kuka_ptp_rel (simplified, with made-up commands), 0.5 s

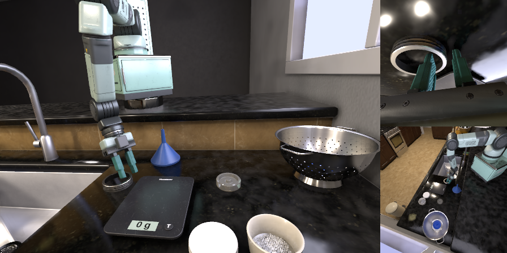R joints 30 86 -9 108 -39 -42 -3, 345 -225 24, 42 7 -91, -17 99 0, 31. Camera 909 -370 315, -78 56 -27, 60 80 -6

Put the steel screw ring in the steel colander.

GRIP(0.0)
